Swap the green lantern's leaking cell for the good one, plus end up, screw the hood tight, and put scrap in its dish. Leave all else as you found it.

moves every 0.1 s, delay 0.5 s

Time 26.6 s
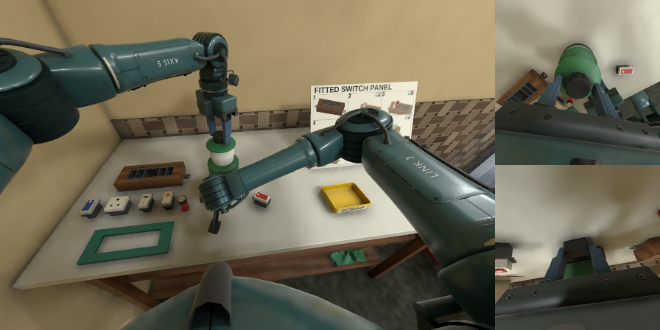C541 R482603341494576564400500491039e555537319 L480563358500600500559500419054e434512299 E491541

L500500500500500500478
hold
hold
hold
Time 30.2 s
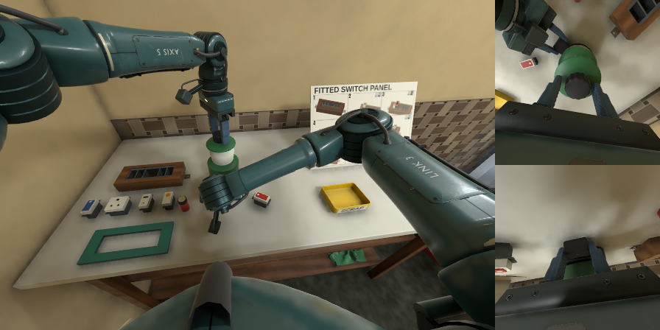C541 R482603341494576564400500491039e555537319 L480562358500600500443500582054e437504296 E491541

L500500500500553500500
L500500500500553500500
L500500500500553500500
L500499500500554500500
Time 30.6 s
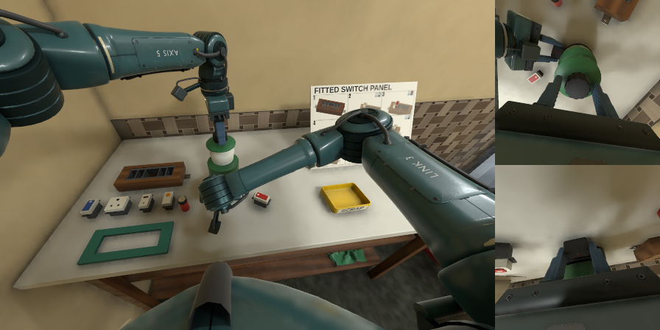C541 R482603341494576564400500491039e555537319 L480562358500600500490500600054e437505297 E491541

L500500500500553500500
L500500500500553500500
L500500500500554500500
L500500500500554500500
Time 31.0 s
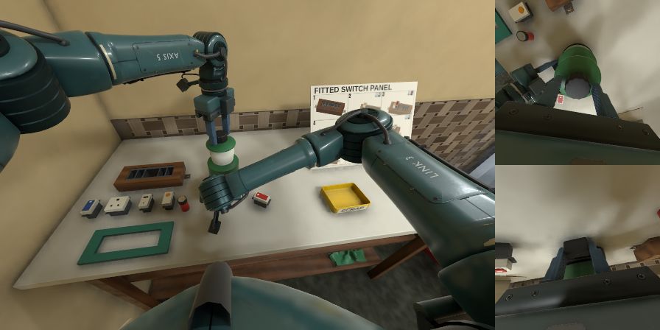C541 R482603341494576564400500491039e555537319 L480563358500600500564500577054e435508298 E491541

L500500500500554500500e499501500
L500500500500554500500
L501500500500553500500
L500500500500553500500
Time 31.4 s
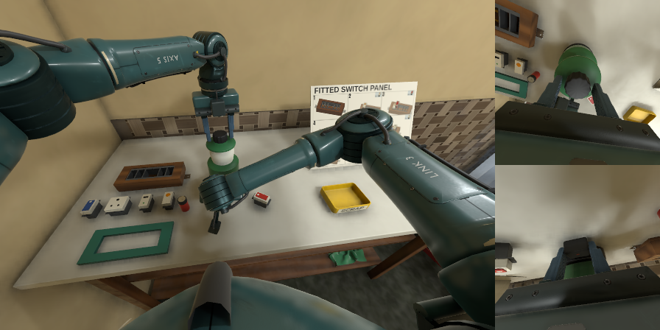C541 R482603341494576564400500491039e555537319 L480562358500600500600500508054e435510299 E491541

L500499500500553500500
L500500500500549500500
L501500500500531500500
L500500500500512500500
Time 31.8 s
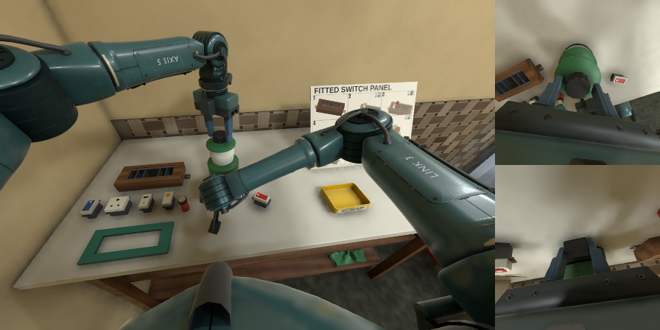C541 R482604341494576564400500491039e555537319 L480563358500600500575500434054e434512299 E491541

hold
L500500500500500500478
hold
hold
